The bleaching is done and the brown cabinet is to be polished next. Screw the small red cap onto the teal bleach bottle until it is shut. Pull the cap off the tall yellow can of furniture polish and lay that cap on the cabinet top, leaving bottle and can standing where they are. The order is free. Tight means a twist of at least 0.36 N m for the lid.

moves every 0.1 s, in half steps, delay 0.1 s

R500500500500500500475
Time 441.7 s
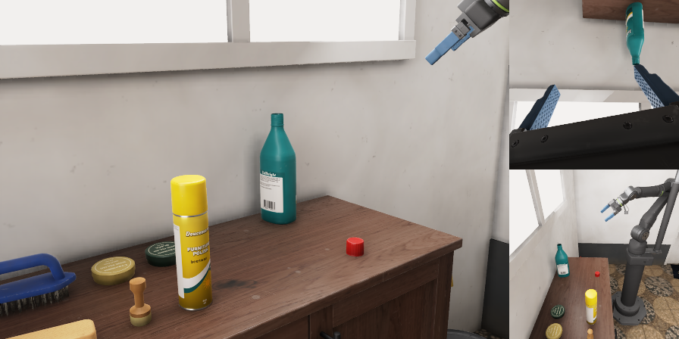C513 R596500495453566559436521426110

R488506486492502507500
R469514461482502517500
R450522440472504527500
R436528422462508534500
R426532412455510533500
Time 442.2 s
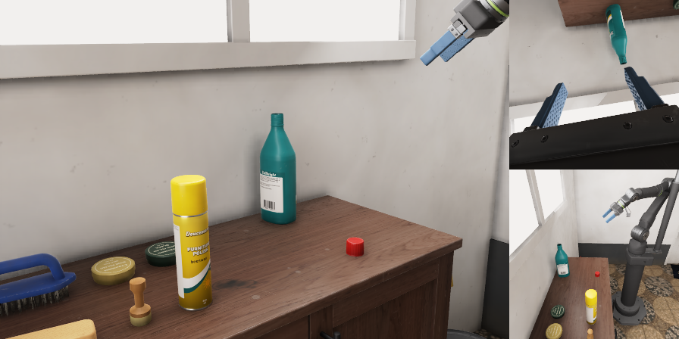C513 R586504483443567548431494428085

R426532406449510531500
R424534405444512528500
R426534406445516523500
R422534411443520519500
R420534414440522517500
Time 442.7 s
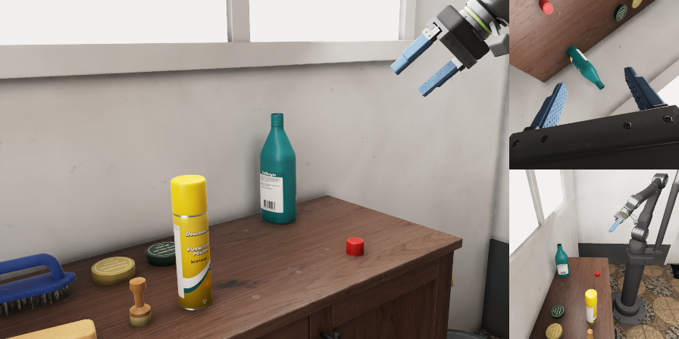C513 R566513458432569523429446455085

R415534423439528514500
R409534428439534511500
R406536439440538507500
R401534448439540504500
R396534459439544504500
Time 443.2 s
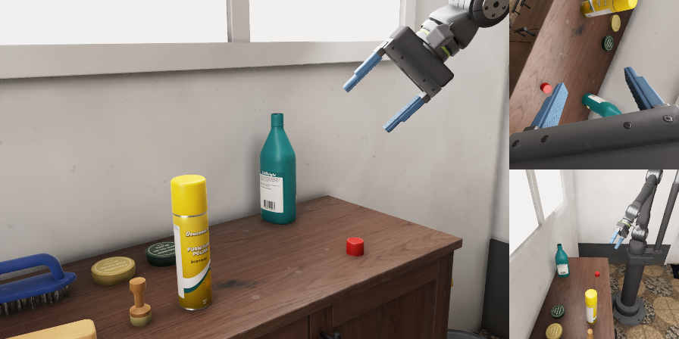C513 R541523440430571506430430515085

R396534469440548503500
R394534478442550501500
R393532482443550499500
R391532485444550498500
R393530489446550499500
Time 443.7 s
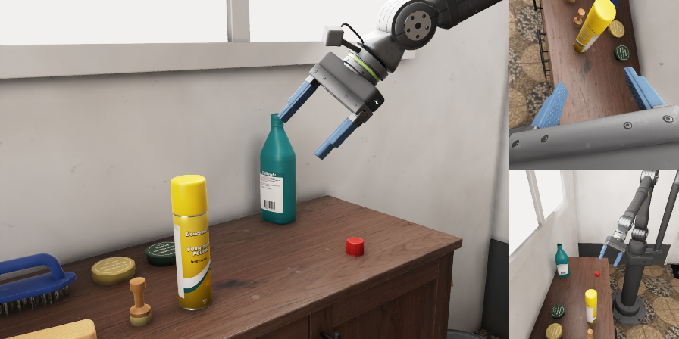C513 R513532434432573499452456576085

R396530489448550499500
R398530488450548497500
R413526489457540497500
R429520494464534498500
R452512497476524499500
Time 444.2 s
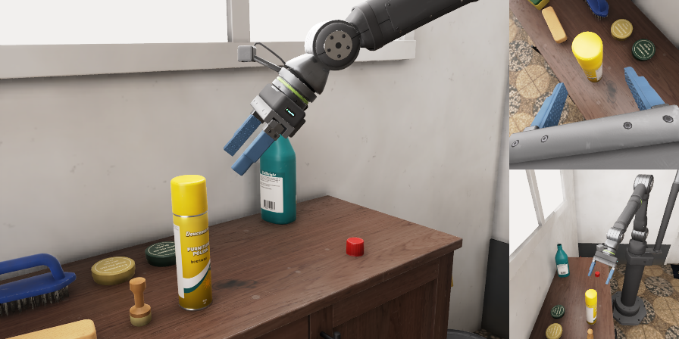C513 R488539430433574495489496599085

hold
hold
R500500500
hold
R491514496
R476536489500498500500
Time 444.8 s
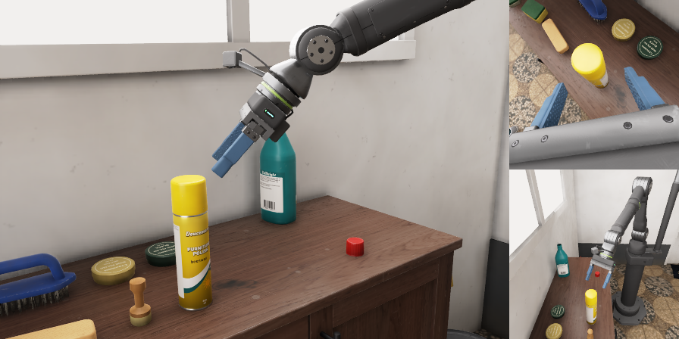C513 R485540430433574495493500600085

R461554488
R452560491
R455554493
R462544497
R476526499
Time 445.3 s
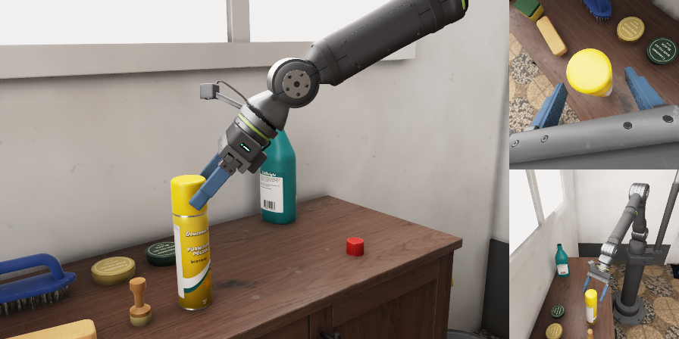C513 R475554428433574495492500600085

hold
hold
hold
R500500500500500500468
hold
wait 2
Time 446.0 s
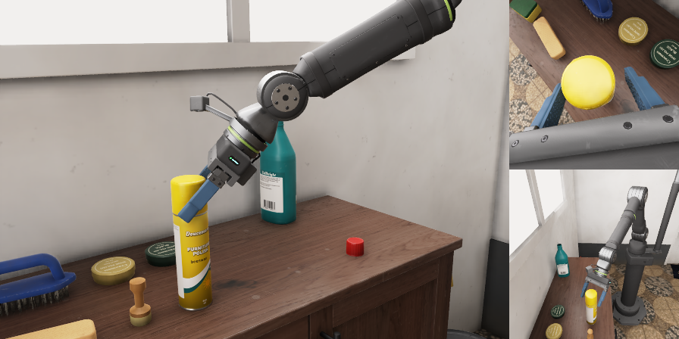C513 R473556428433574495492500600085

hold
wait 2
R500504500
R500508500
R502510501503500500500
R500510503508500499500
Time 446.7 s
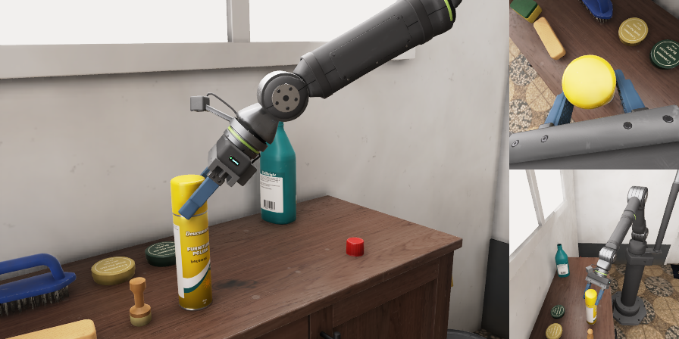C513 R473556428433574495492500600057

R499510504513500500500
R500508507516500499500
R500506507516500499500
R499504504514500501500
R499504504512500501500
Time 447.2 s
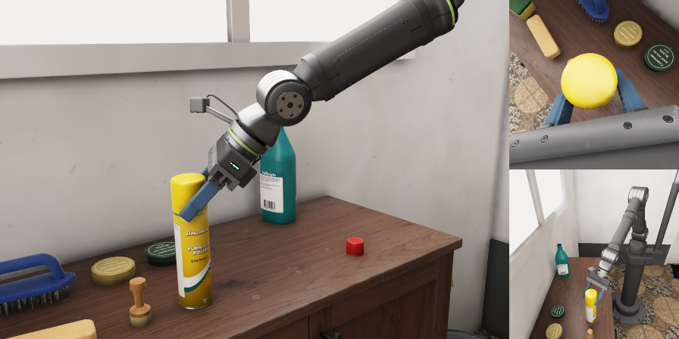C513 R472557428432574502492490599057

hold
hold
R500500500500500500500
hold
hold
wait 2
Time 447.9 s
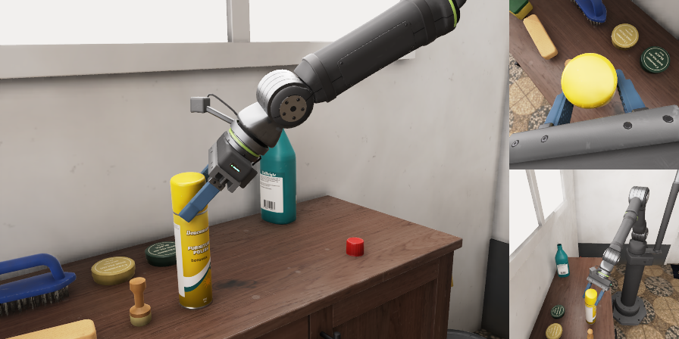C513 R472557428432573503492488599057

R500500500500500500511
hold
hold
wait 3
R500496500498500499500
R500490500492500497500
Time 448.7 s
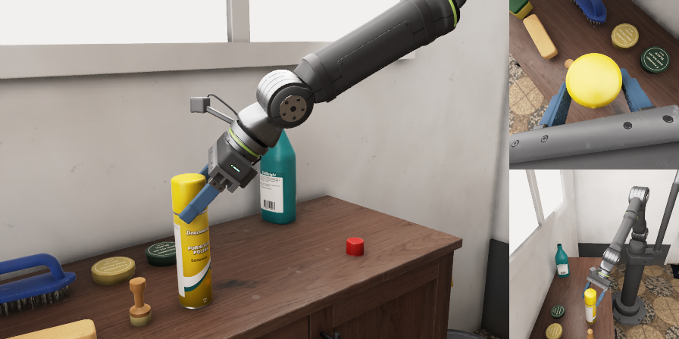C513 R473557428432573503492488599068

R500482500486500499500
R501478498483500500500
R501480498486500499500
R500490500
hold
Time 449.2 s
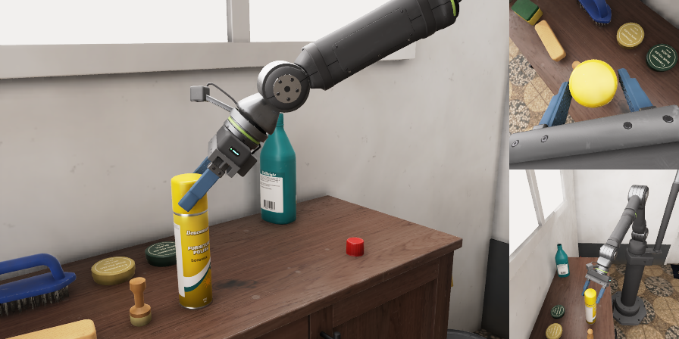C513 R473552428433574495492499600068

R498500499498500499500
hold
R500500500
R500500500500500500482
hold
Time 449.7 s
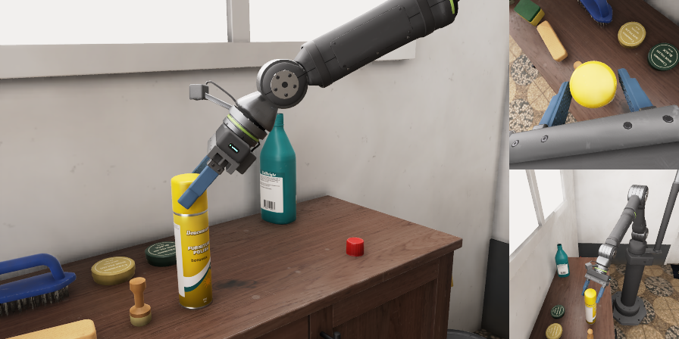C513 R472552428433574494492500600068

hold
hold
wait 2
R500490500500500500493
R500466500500500500504
R500444500
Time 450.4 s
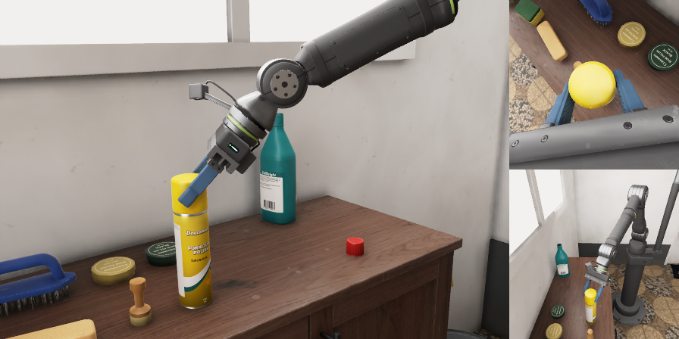C513 R472550428433574494492500600056

R502436501
R502446501
R500474500
hold
hold
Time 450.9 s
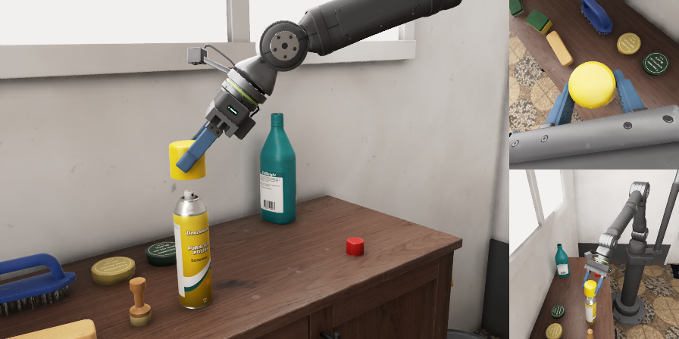C513 R473538428433574494492500600056

R500500500
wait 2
R504498531500506500500
R507498563500510500500
R511508588500512500500
R510528596500514500500
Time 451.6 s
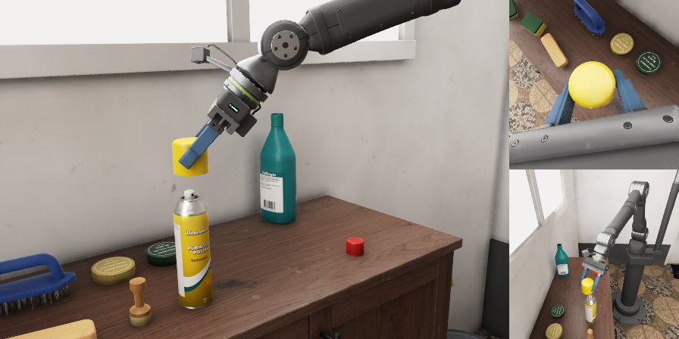C513 R474538437433574497496500600056

R508564582502514501500
R505598556502510501500
R505614539500506500500
R505616536500506500500
R505614534500506500500
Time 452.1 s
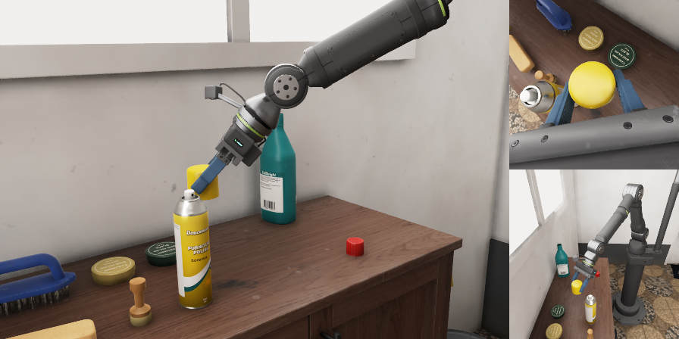C513 R476560455433574504506500600056

R505614534500506500500
R504606525
R502594514500502500500
R501568508
R500550503
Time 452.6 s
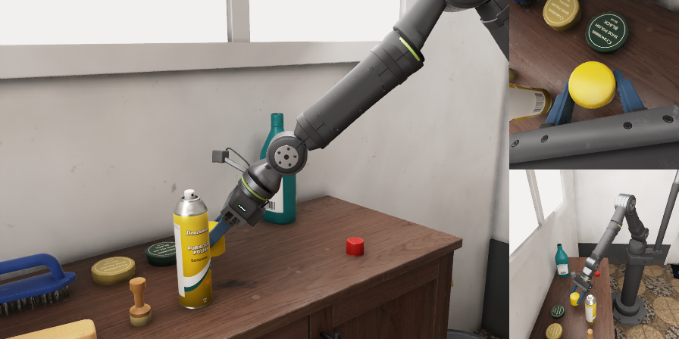C513 R476589461433574506510500600056

R502526501
hold
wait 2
R500502500500500500514
hold
hold
